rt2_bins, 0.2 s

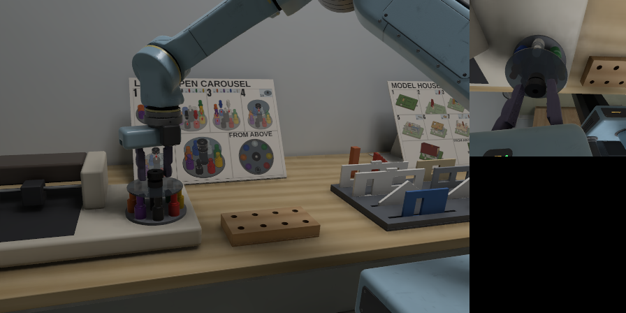R 450 471 127, 0 0 -100, 26 -97 0, 38. Camera -221 527 358, 92 -27 -29, -27 -96 4

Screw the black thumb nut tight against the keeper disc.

0 128 130 128 128 128 137 121
